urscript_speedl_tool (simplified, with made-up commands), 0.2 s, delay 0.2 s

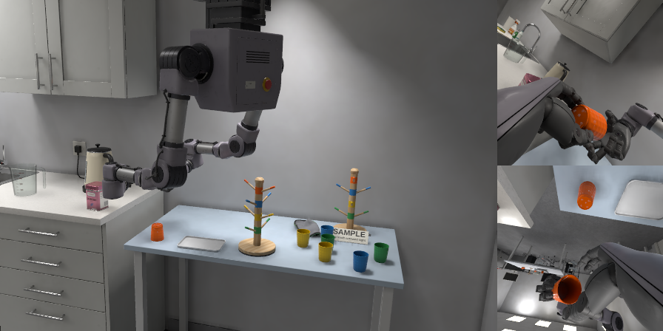R -367 474 1844, -64 -30 -71, 7 89 -44, 80, tips 15 0 124, 25 94 125, 5 94 125, -11 40 66, -27 38 60. L -428 455 1774, 65 17 74, 73 16 -67, 42, tips 15 -17 125, 23 -74 126, 5 -74 126, -12 -43 56, -28 -40 51. Base. Camera 1568, 1 22 98, 100 -3 0

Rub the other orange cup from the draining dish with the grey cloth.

right: speedl(in_tool([0.000, 0.001, 0.022, 0.00, 0.00, 0.00]), a=5)
right: rq_move(60)
right: set_thumb([0.000, 0.023, 0.000])
right: set_index([-0.001, -0.021, 0.000])
right: set_middle([0.000, -0.018, 0.000])
right: set_ring([0.000, 0.000, 0.000])
right: set_little([0.000, 0.000, 0.000])
left: speedl(in_tool([0.000, 0.000, 0.000, 0.00, 0.00, 0.00]), a=5)
left: rq_move(183)
left: set_thumb([0.000, 0.000, 0.000])
left: set_index([0.000, 0.000, 0.000])
left: set_middle([0.000, 0.000, 0.000])
left: set_ring([0.000, 0.000, 0.000])
left: set_little([0.000, 0.000, 0.000])
set_base([0.000, 0.000, 0.00])
